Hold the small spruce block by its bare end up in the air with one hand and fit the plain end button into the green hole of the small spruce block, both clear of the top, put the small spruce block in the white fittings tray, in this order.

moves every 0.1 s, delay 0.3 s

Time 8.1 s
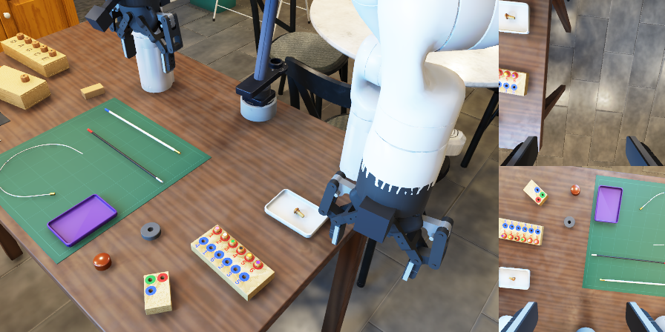C542 R457597421500600500418500557085e438509497 L539614331500600500582500443085e530514407

hold
R502501499500501500500 L497502501500503500500
R504503498500503500500 L492505502501508500500
R508505497500505500500 L486509504501517500500
R510507496500508500500 L481514505502526501500
R512508495500510500500 L477515506502531501500e505500495
R511508495501510501500 L477515506502532501500e513498492
R511506496500510501500 L478513506502532502500e519497490
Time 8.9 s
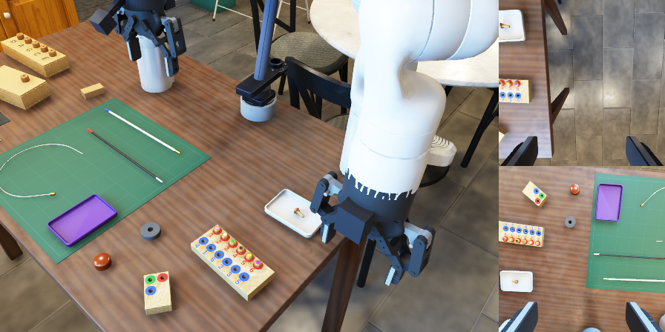C542 R459598420500600500421500562085e439509496 L534617333500600501570501428085e530514407

R510506495500511500500 L479513505502533503500e520499487
R510506496500511500497 L478512505502534503500e519500486
R509506496500510500500 L478512506502533503500e519502484
R509505496500510500494 L478512506502533503500e519503483
R508506497500511501500 L479511505501532504500e517505482
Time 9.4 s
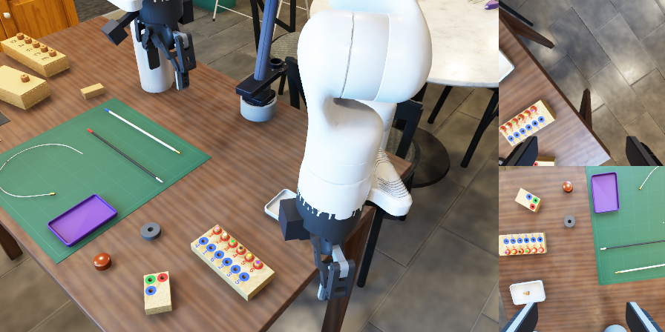C542 R465602417499600501436499577085e443511492 L522625335499600506513507401085e537514402

R508505497500510501496 L479510505502532504496e513506482
R508505497500510500500 L480510505502532504500e507508483
R507505497500510500496 L480511506502531505495e504508484
R507505497500510500500 L480511505502531505500e503509485
R507504497500510500497 L480511505501531505500e500509485
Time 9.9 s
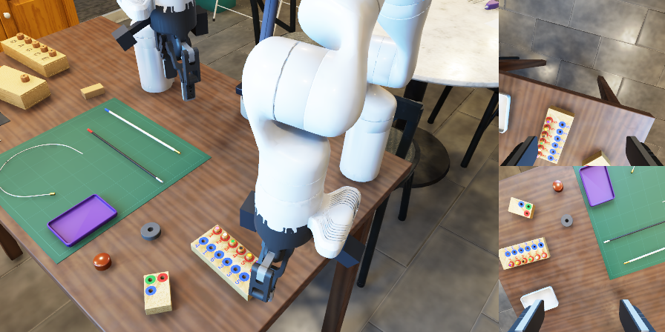C542 R470605416498600501452498588075e447513489 L510632338498599511451509414085e546516392

R507505497500510501500 L480510505501531506500
R508505497500510501495 L481510505501531506497
R507505497500510500500 L481510506502531506500
R506504497500510500496 L480510505501531506500
R507504497500510500500 L482510505501531506500
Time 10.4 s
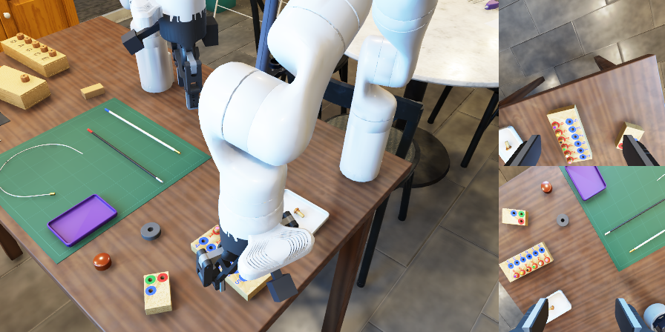C542 R474608414498600502471498596065e451515486 L499637341497599516409503458078e547521383

R507505497500510501496 L481509505501531507497e500514483
R507504497500510501500 L482509504501530507500e503516480
R508504497500510500496 L482510504501530507500e502517481
R506505496500510500500 L483510505501530508500e502518481
R507505497500509501496 L483509505501530508497e501519482
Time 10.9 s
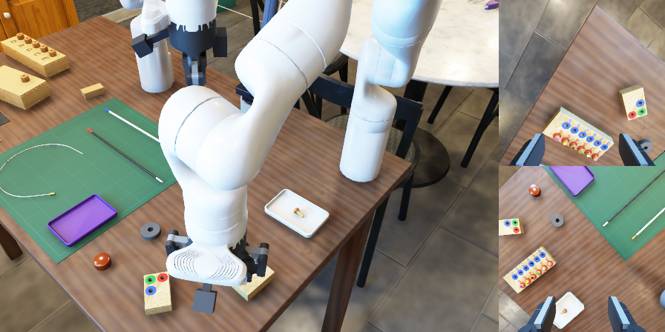C542 R478610412497600503490497599055e454518484 L488643344496598520402492518074e545528374

R507504498500509501500 L484509504501530508500e501521481
R507504497499510500496 L484509505501530508500e500521482
R506505497500510500500 L486509503501529508500e501522482
R508505498500509501500 L485509503501529509500e500522483
R507504497500509501497 L487509503501528509500e500523484
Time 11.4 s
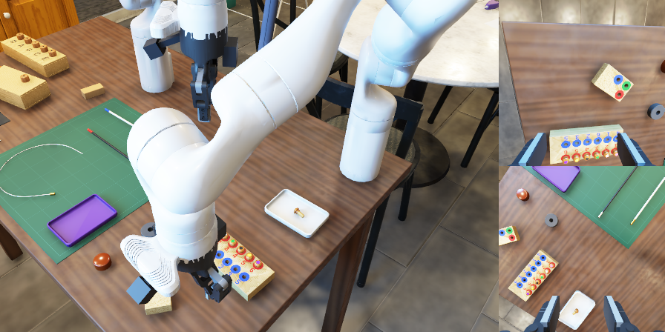C542 R482613411497600503509497600044e458520482 L479648346495597525431479569071e546539364

R507504497500509500500 L487508504500528509497e499523485
R505505497500510501497 L487508503500527509500e499523486
R508504497500509501500 L488509504501526509500e498523487
R507504497499508500497 L490508503501526509500e498522488
R506505497499509500500 L490508503500526509500e498524488
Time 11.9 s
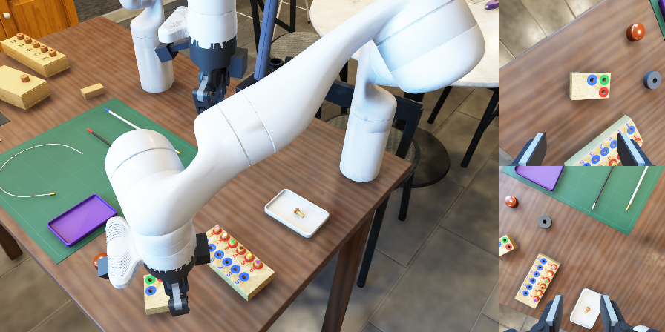C542 R485616409496600504528497596037e462523480 L471653348494596529483471594070e546552354

R507505497500509501500 L490508502500525509500e498523490
R507504497500508501500 L492508502500525509500e498524490
R507504497500508501500 L493507502500525509497e498523491
R507505497500508500500 L494508502500525509500
R508506497500508500500 L494509502500524509500
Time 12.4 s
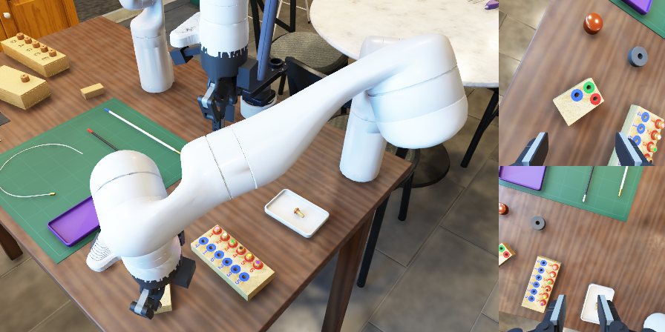C542 R490618408496600504544498590034e466526478 L466657349493594533536472589068e545564348

R508504496499509501500 L494508502500524510500
R509506497500508501500 L496508501500524510500
R509506496500508500500 L497509501500524510500
R509506496500508500500 L497508501500523510500
R511506496500508501500 L499509501500523509500
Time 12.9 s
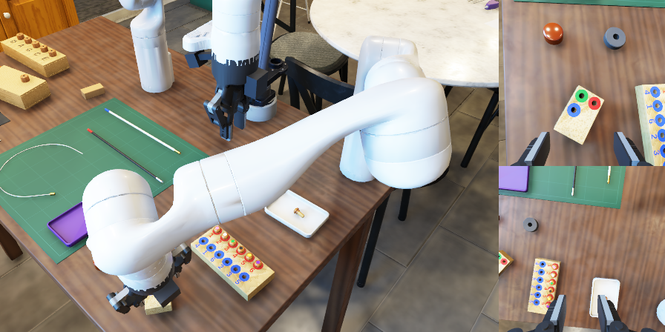C542 R494621406495600504558499581034e470529475 L462661350492593536577483561065e543575344

R509507497500506501500 L500508500500519508500e500517496
R506504497499504500500 L500506500500513506500
R503502498 L500503500500506503500
R501501499500501500500 L499501501500502501500
hold
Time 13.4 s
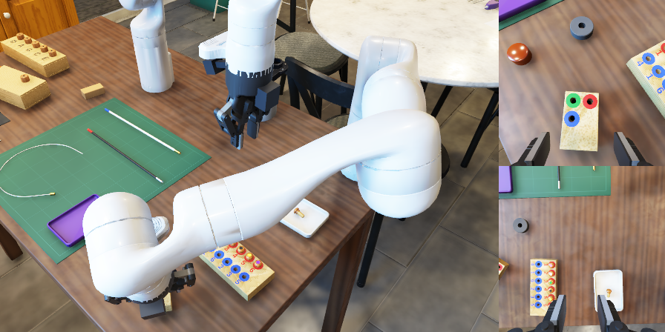C542 R499624404495600505569500573034e474534472 L461666351492592539597498525065e543584342

hold
R500499500 L500501500
L499505500
L499510500
L499513500
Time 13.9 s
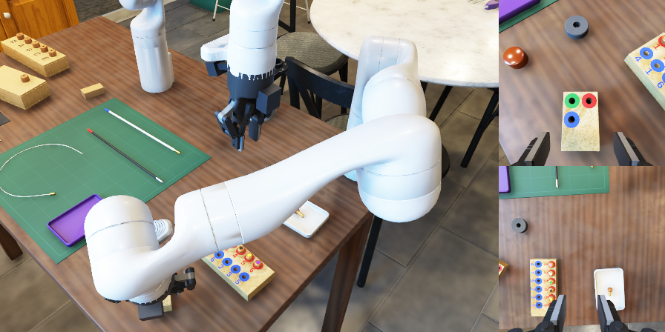C542 R499624404495600505570500572034e474535472 L461667351491591539598500521065e543585341

L500513500
L500511500
L500508500
L500504499
hold
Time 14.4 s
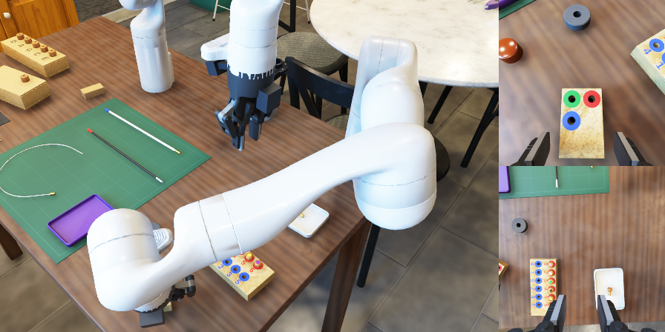C542 R499624404495600505570500572034e474535472 L461672351491591540598500521065e543588341

hold
L500499500500500500460
L500499500500500500460
L500500500500500500460
L500500500500500500460
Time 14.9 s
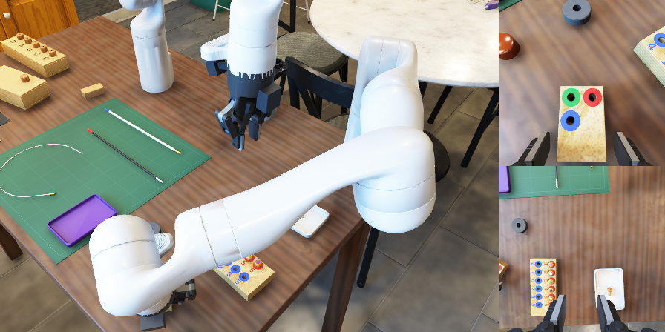C542 R499624404495600505570500572034e474535472 L461674350491591540598500521065e542589341

L500500500500500500490
L500500500500500500490
L500500500500500500490
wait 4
R504506500 L500495500
R508513501 L500489501
R517525503 L501479504
R524532503 L504474508
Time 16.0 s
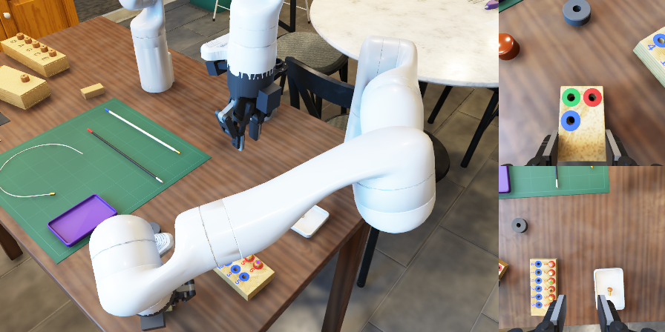C542 R499624404495600505570500572034e474535472 L461674350491591540598500521044e543589341

R530538505 L508475515e512483501
R531537504 L512479523e516485500
R532538504 L515484531
R531540504e523524498 L517485535
R524541503e520523498 L519485537
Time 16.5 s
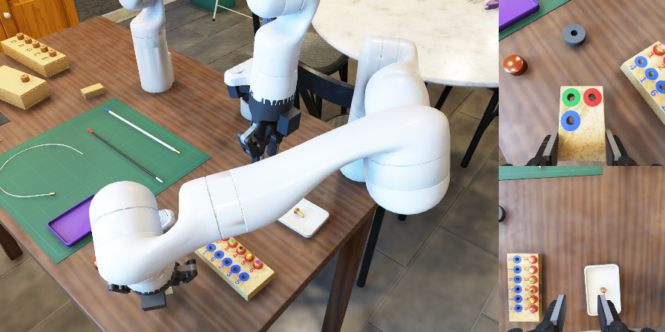C542 R510638405495600505570500572034e481542470 L463663354491592539598500521044e546582342

R515539502e514520497 L518483533
R507530500 L513487524
R503519500 L507491514
R501508500 L503494507
hold
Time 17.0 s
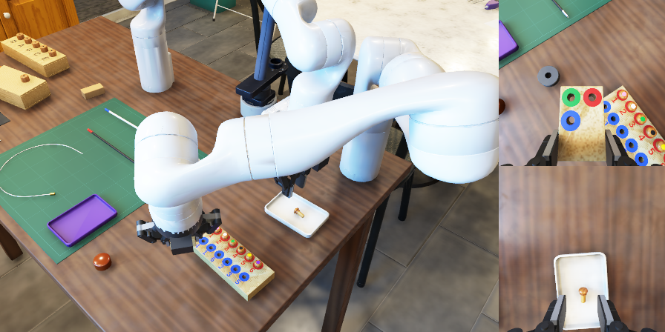C542 R524660407494600505570500572034e492555468 L472654373491592539598500521044e557571343

hold
hold
hold
hold
R499505498
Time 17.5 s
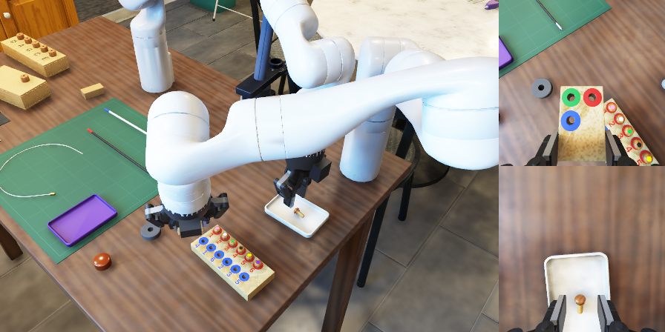C542 R525666407495600505570500572034e493557467 L474652377491591540598500521044e559568344

R499510498
R499514499
R500513499
R499511499
R499508500
R500504500
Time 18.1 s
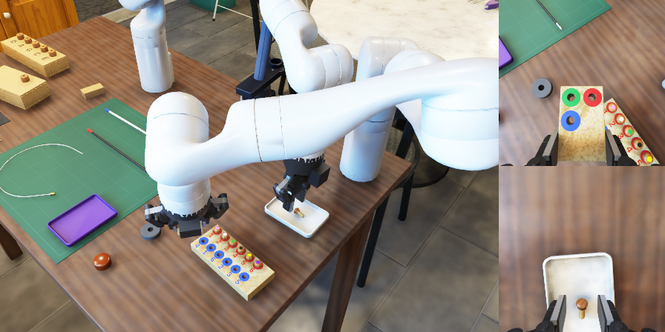C542 R524669407495600505570500572034e494559466 L474652377491591540598500521044e559568344

hold
R500500500500500500466
hold
hold
hold
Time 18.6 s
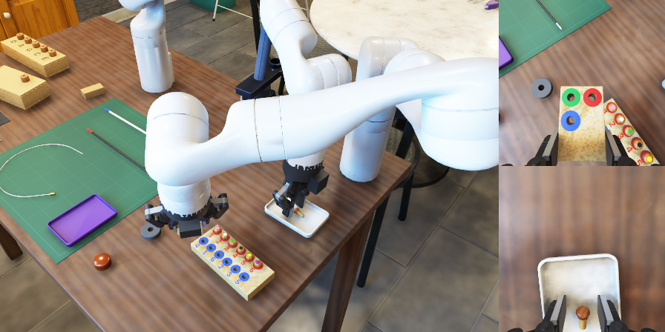C542 R524673406495600505570500572034e494561465 L474652377491591540598500521044e559568344

hold
hold
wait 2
R500493500 L504497502
R498485500499503499500 L508494503
R495475499497515495500 L507491502502498500500
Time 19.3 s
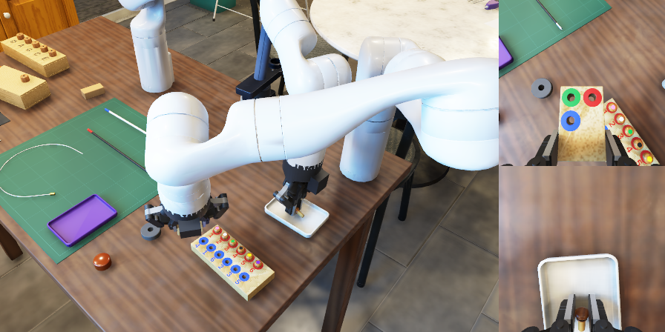C542 R524673406495600505570500572013e494561465 L474652377491591540598500521044e559568344

R490471499497529491500 L504491501505495500500
R486468496497537488500 L503491499506493501500
R484467496498540486500e474458518 L503492499506493501500
R482468497500540484500e473461518 L503492500506494500500
R480468496502540483500 L504493501507494500500
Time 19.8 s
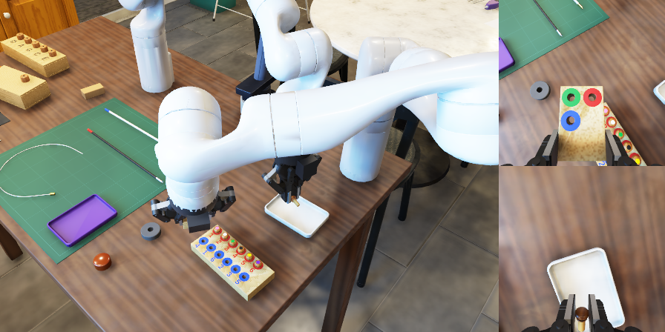C542 R521662406505600501588495547013e489550469 L477648378489590543597499526044e563567344

R479469495505539483500 L505495502507493500500
R480470496507538482500 L506495503507493500500
R480472496509538481500 L507494506507494500500
R480473495510537480500 L509495506507494500500
R482474495512535479500 L510496507507494500500
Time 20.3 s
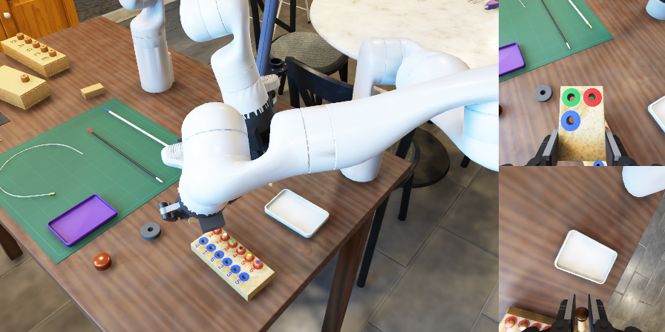C542 R511644404533594490590466472013e473530477 L479644378482584552592496538044e570569344

R482476495515534478500e475490503 L512496508507494500500
R483479495517533477500 L514495510507494500500
R484481495518531476500 L515495511507494500500e525508501
R488484496520529476500 L516496513507494499500e525508502
R489486496521528475500 L518497514508494499500
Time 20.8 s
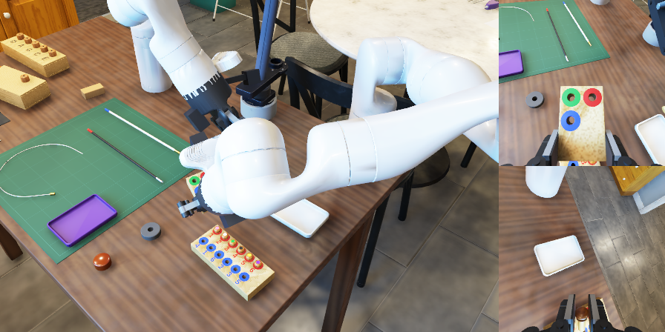C542 R500630401557580479531456416013e457520481 L484642383476577560587490548044e580572344

R492491496523526474500 L520496515508494499500
R494495497524524474500 L522496516508494499500
R499500499524521474500 L522495517508495499500
R500503499522518476500e489514479 L522495516507495499500
R501505501516511483500 L518495513506496499500
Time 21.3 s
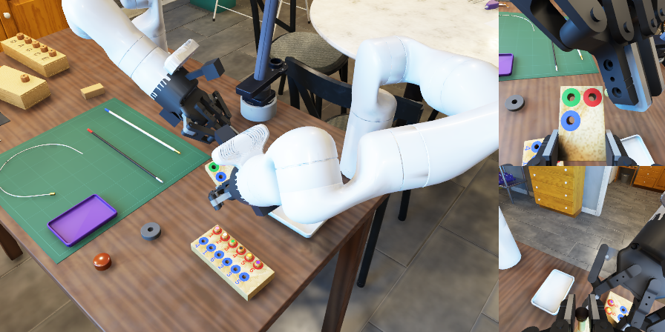C542 R494622398576559471466497406013e445520478 L494639390469568566581482556044e595575346

R501505502508506491500 L512496508504498500500
R501504502503502496500 L506498504
R501502501501500499500 L502499501501500500500
hold
hold
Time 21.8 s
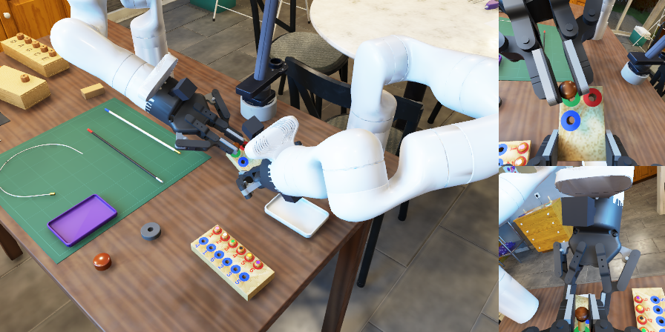C542 R494624399584543467450537422013e440525469 L504637397465561571576475560044e609576350

R501501501
R502502501501500501500
R502503502
R501502501
R499502501
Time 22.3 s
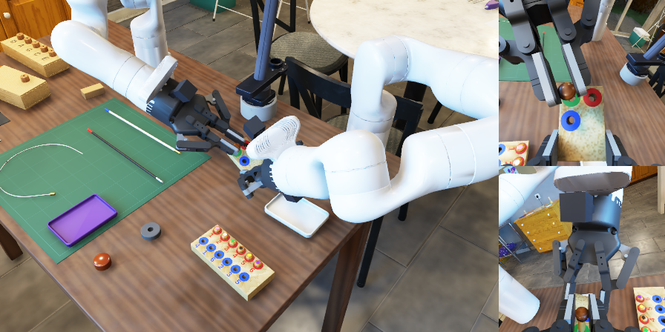C542 R494624399584543467450538422013e440526469 L504637397465561571576475559044e609577350

R499503502
R499504502
R500503502
R500503501
R500502501
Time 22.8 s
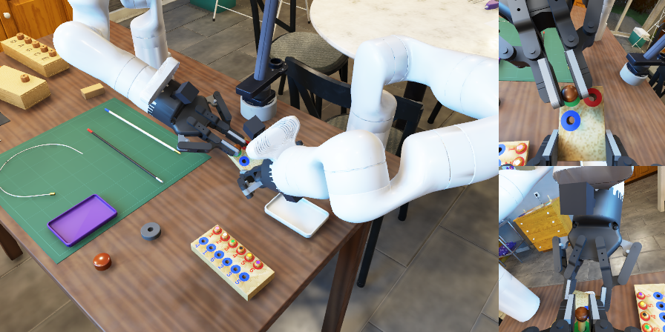C542 R494625400584543467450538422013e440526469 L504637397465561571576475559044e609577350

R500501501500499500500 L500500500
hold
hold
R500503501500501500500
R499505502499501500500
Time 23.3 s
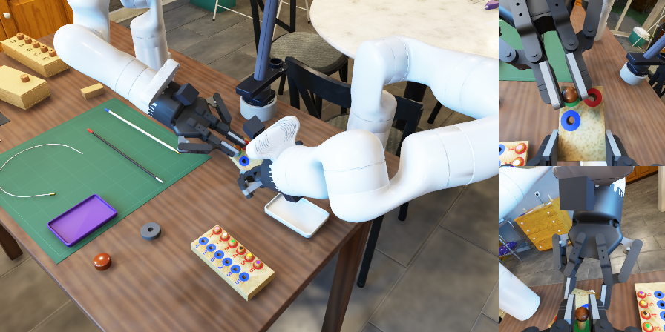C542 R494626400584543468450538422013e440526468 L504637398465561571576475559044e609577350

R500505503499503501500
R500505502499505503500
R500504502499507505500
R500504502499510506500
R500504502499512507500
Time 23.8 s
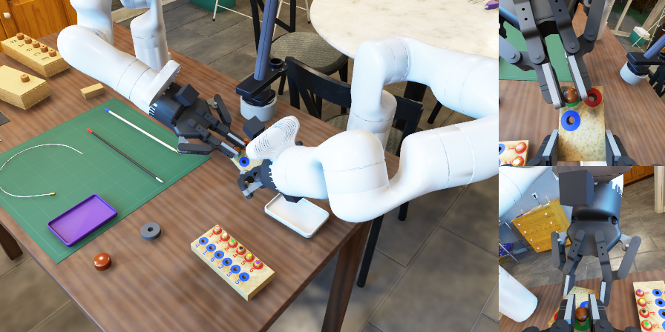C542 R494627401583543464447537423013e440526468 L504637398465561571576474559044e609577350

R499503502500511507500
R499504502501503503500
R500504502501496498500
R500505501502491495500
R500505501502489495500
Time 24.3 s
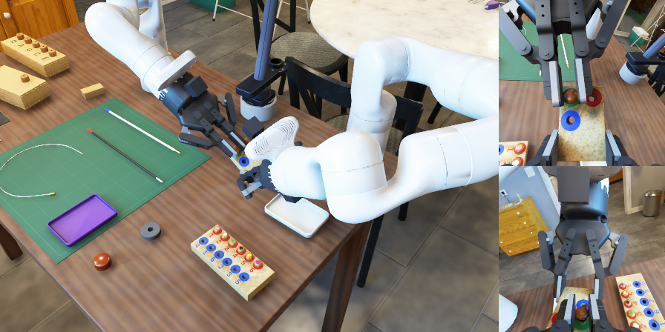C542 R494628401570550450432529433013e446519478 L504637398466561571577474559044e608577350

R499505501502489495500
R499505502502491495500
R500505502501498499500
R500504502500506504500
R501503502499510507500
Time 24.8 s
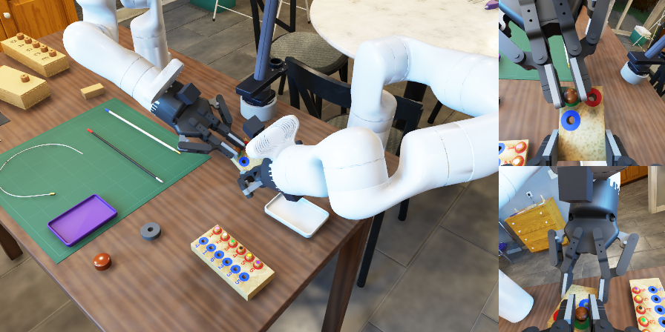C542 R494628401582544464447536423013e441525470 L504637398465562570576475560044e609576351

R500504502499511507500e518486521
R500504502500509506500
R500503501501506504500
R501502500501503502500
R501500499
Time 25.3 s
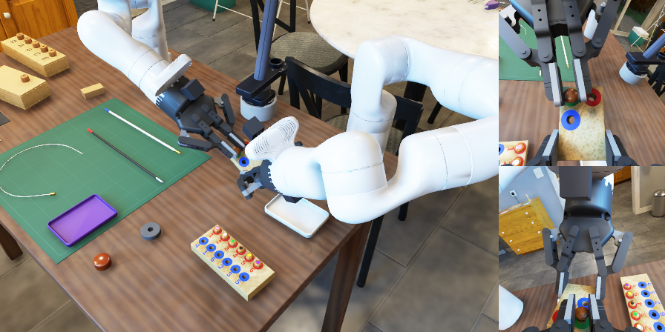C542 R494629402574548453435530430013e444521475 L504637398466561571577474559044e608577350

R501499499
R501498498
R501498498
hold
hold
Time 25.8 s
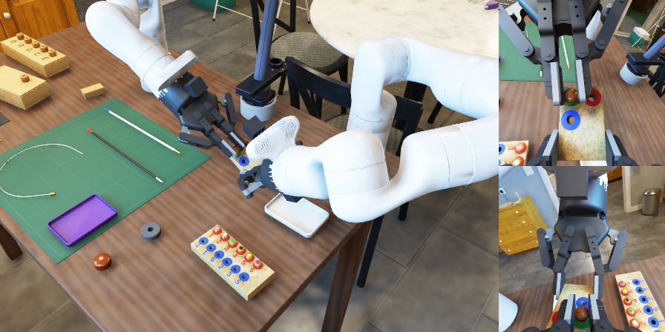C542 R494628402570551450432529433013e446519479 L504637398465561571576474559044e609577350

hold
R500502501497499497500
R500504503495498494500
R500504502497494493500
R500503501500489494500
R500503500501487494500
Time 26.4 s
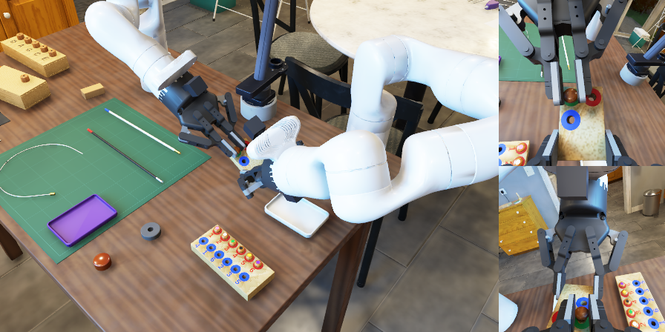C542 R494628401571549450432529432013e446520478 L504637397465561571576475560044e609577351

R500504501501489494500
R500504501500497498500
R500504502500505503500
R500504502500509506500
R500504502500511506500
